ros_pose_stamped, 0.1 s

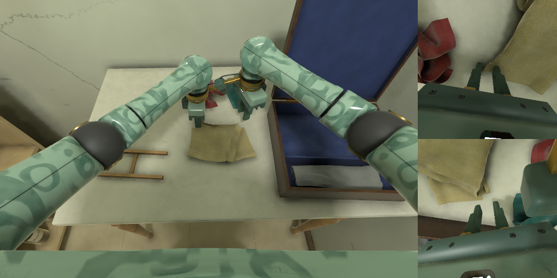R 544 -112 65, 0 0 -100, 93 37 0, 24. L 552 36 14, 1 1 -100, -100 1 -1, 23. Base. Head 0 58. Camera 133 0 566, 53 0 -85, 0 -100 0
right_pose: {position: {x: 0.5444, y: -0.1116, z: 0.0651}, orientation: {x: -0.561, y: -0.828, z: 0.002, w: 0.002}}
right_gripper: {position: 0.0242}
left_pose: {position: {x: 0.5520, y: 0.0362, z: 0.0139}, orientation: {x: -0.705, y: 0.710, z: -0.001, w: 0.006}}
left_gripper: {position: 0.0232}
base: {forward: 0.0000, left: 0.0000, turn_left: 0.000}
head: {pan: 0.001, tilt: 1.012}

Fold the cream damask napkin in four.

right_pose: {position: {x: 0.5445, y: -0.1116, z: 0.0649}, orientation: {x: -0.561, y: -0.828, z: 0.002, w: 0.002}}
left_pose: {position: {x: 0.5514, y: 0.0361, z: 0.0114}, orientation: {x: -0.705, y: 0.709, z: -0.001, w: 0.006}}
left_gripper: {position: 0.0231}
base: {forward: -0.0001, left: 0.0001, turn_left: 0.000}
